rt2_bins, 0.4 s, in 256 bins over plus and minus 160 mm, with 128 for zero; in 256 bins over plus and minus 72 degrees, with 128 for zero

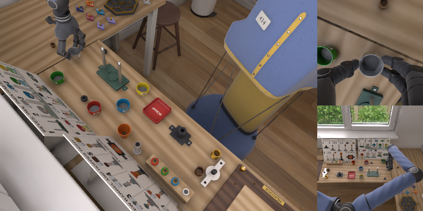R 799 -441 808, 0 0 -100, -79 -61 0, 47, tips 0 -35 176, 15 35 178, -15 35 178. Base. Camera 894 359 1621, -33 -41 -85, -87 48 11

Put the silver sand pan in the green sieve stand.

0 114 148 196 128 128 128 202 128 128 128 128 128 128 128 128 128 128 128 128
